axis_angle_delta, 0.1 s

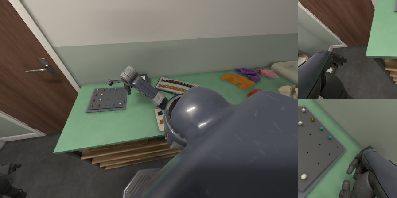R 521 -355 107, -1 -1 -100, 86 -52 0, 6, tips 18 32 106, 18 62 108, 7 43 74, -10 40 66, -21 39 59. L 442 220 150, 0 0 -100, -100 0 0, 96, tips 15 12 123, 21 -106 124, 4 -106 125, -13 -107 122, -28 -104 102. Base. Head -50 48. Camera 84 -60 597, 43 -51 -75, -76 -65 0

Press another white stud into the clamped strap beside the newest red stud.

right position: 1.6 4.7 -1.1; rotation: 0.16 -0.04 0.99 3.8; thumb: 0.0 -0.1 0.0; index: 0.0 0.0 -0.1; middle: 0.0 0.0 0.0; ring: 0.0 0.0 0.0; little: 0.1 0.0 0.0
left position: 0.0 0.0 0.0
base: 0.0 0.0 0.0
head: 0.1 0.0
